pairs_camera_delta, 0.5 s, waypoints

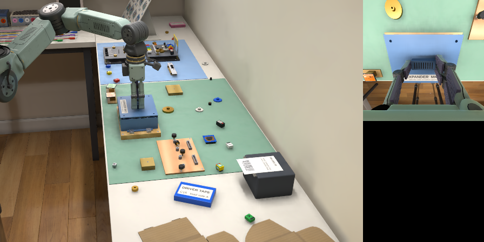R -158 -74 1599, -2 88 48, 18 48 -86, 54. Base. Camera 1578, 2 -88 -48

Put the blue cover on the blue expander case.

position x=+0 y=+7 z=+4 rotation rx=+0.0 ry=-0.4 rz=-0.2 grip=-10 | base forward=+0 left=+0 turn_left=+0.0
